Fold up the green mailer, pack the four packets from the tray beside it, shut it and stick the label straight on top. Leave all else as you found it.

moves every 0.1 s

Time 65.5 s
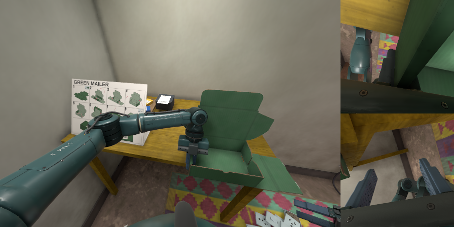C535 R614635283432550554547586480068e609591195 L518614310492592461598500482009e450562313

R493486522
R502469507
R502465501498497500500 L499503499
R498466504496494499500e517481505 L498503502
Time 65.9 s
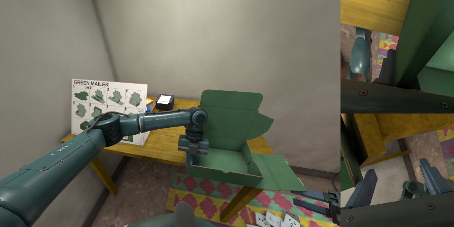C535 R612625291431551552548585480068e612588198 L519614310492592461598500482009e450562313

R490462513495490499500e524476517 L496503510
R482458522493487499500 L494503518
R475459528494488499500 L493503522
R470463530495492498500 L492503523
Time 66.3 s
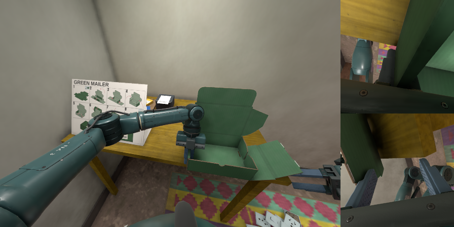C535 R607610297426556537553583481068e623577208 L517614315493592460598499482009e450561313

R465468530496495496500 L492503523
R463472530496497494500 L492504522
R467479526496498493500 L493504519
R474487520496499493500e505489529 L494504516
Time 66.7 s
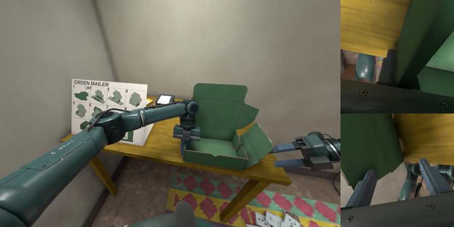C535 R590595312429565526562576479067e631564222 L514614326493592460598500482009e452560313

R478492517496499493500e496514530 L495503513
R478493517496498493500e491524535 L496503512
R477494518495498491500e487523542 L496503512
R474496519492496488500e485515551 L495504512
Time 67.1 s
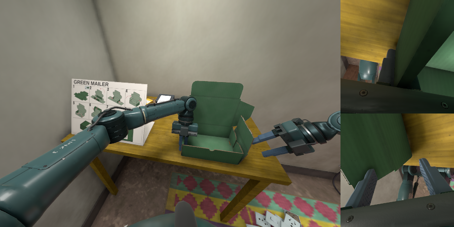C535 R579592319437575518572566476068e627571238 L513614332492591460598500481009e454559313

R474499518490495484500e484504555 L496504509
R479503513489495481500e482498552 L497503505
R483506509488494480500e481495547
R486511507487493480500e481489544 L500503498
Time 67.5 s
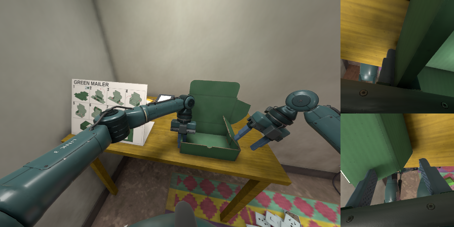C535 R570592324456590502587543475067e619572261 L512614335492592461598501482009e456558313

R489514506487493480500e482484539
R492516505488494480500e482481535
R495517504489494482500e484482528
R498519502493496489500e491489515
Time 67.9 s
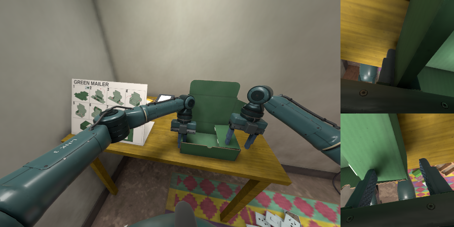C535 R566598326491597479598505480068e612564276 L512614335492592461598501483009e455558313

R502520500497498495500e499495503
R505520499e504496497
R506517499e506495495
R504510499e505498495
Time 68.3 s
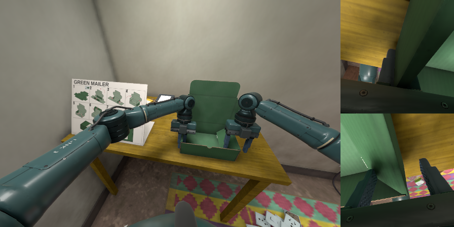C535 R568606326496597476598500482068e612561276 L512614335492592461598501483009e455558313

Re502499498
hold
hold
R501507497488500502460e493496509 L499502497495500500521
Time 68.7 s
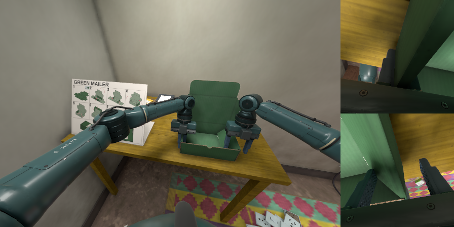C535 R568606326496597477598500482068e613561276 L512614335492592461598501483009e455558313

R502512495479499504460e485495518 L498501496493500501500
R501512497484499503460e488496513 L498500497494500501500
R501509499494500501460e495497506 L499497500498500500500
R500506500499500500460 L500486504507500499500
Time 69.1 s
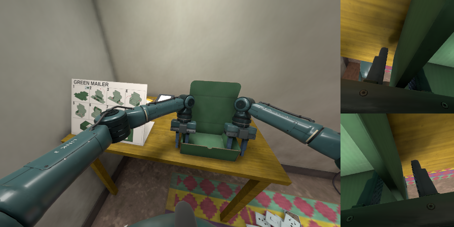C536 R568610325492590457598500483039e608559281 L512613335492591458598500482030e456558313

R501503500500500500461 L501473508515500497500
L501466510518500496500
L501466510519500496500
L502467510519500497500e483475503
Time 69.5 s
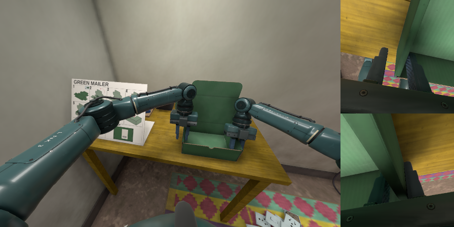C535 R568611325491590457598502483020e609559281 L512600339497599483598500482030e446550315

L502469510517500497500
L501481506511500498500
hold
R499501500500500499500
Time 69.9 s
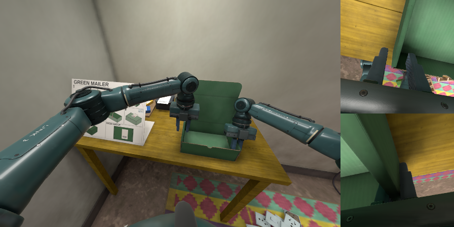C536 R569611325492590457598500482009e608559281 L513591341500600501598500483030e442544315

hold
hold
R500501500500500500506 L480496486500492500540
R500502500 L459493472500484500540
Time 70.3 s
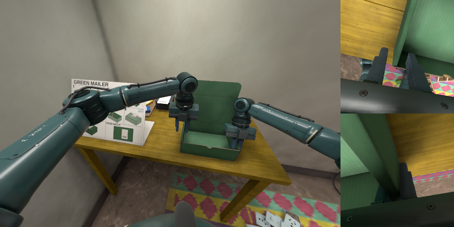C536 R568611325492590457598500483009e608559281 L509590339500600500599500487031e438544315

R501505500 L449492466500481500540
R501510499499501501500 L450492466499481500540
R501514498497501501500 L450493468499481500540e447497485
R501517497496501500506 L448495471499481500538
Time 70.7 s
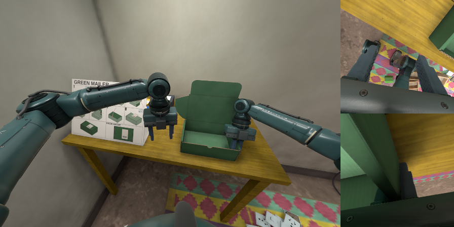C535 R569612325492590456598500482010e608559282 L488587325500600501599500516067e414544310

R501520497496501501500 L446497475499481501500
R501523496494500501500 L444499480499481501500
R500524495 L443501483499481500500
R500525494 L443501485499481500500
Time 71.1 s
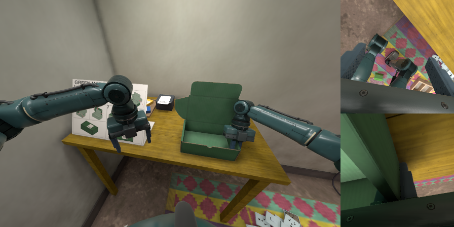C535 R569614327492591460598500482010e609560282 L463586315501600501590499543096e391544297

L443501485499481501500
L447501487499482501500
L467501492498489501500
hold
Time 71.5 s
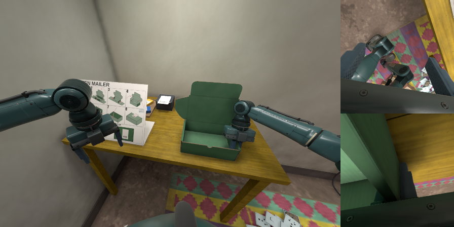C535 R569614327493592461598500482009e609560282 L442586309500600501578499563096e376544278

hold
hold
hold
L501500503500500500500
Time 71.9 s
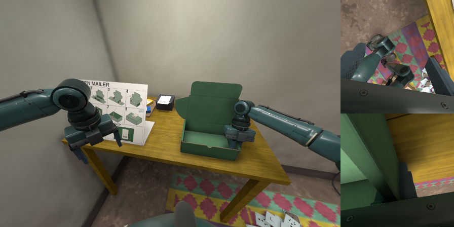C535 R569614327493592461598500482009e609560281 L442586309500600500577500563096e376544278

R500523493489500502508
R500525493
R500526493
hold
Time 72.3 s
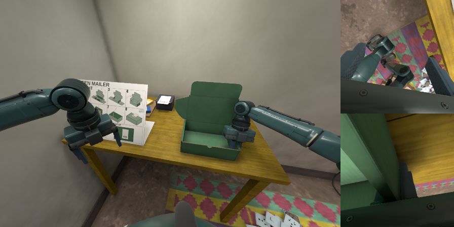C535 R569614327493593463598500482010e610560281 L442586309500600501577499563096e375544278

hold
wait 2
R500512492488500502516
R500502493490500502500
R500498494491500502500
